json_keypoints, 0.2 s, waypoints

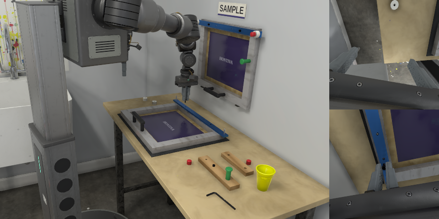R 576 7 79, 0 0 -100, -98 19 0, 9. L 400 341 171, 0 0 -100, -50 -87 0, 110. Base. Camera -388 -1095 602, 56 74 -37, 81 -59 3
{"right": {"points": [575.7, 7.6, 198.8, 589.8, 4.8, 78.8, 561.4, 10.2, 78.8]}, "left": {"points": [400.4, 340.2, 291.3, 367.9, 284.3, 171.1, 432.8, 397.0, 171.5]}, "base": [0.0, 0.0, 0.000]}

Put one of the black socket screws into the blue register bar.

{"right": {"points": [574.9, 2.7, 179.0, 584.9, 0.5, 59.0, 564.3, 4.5, 59.0]}, "left": {"points": [399.7, 339.8, 291.5, 367.7, 283.8, 171.2, 432.4, 396.5, 171.7]}, "base": [0.2, 0.0, -0.001]}
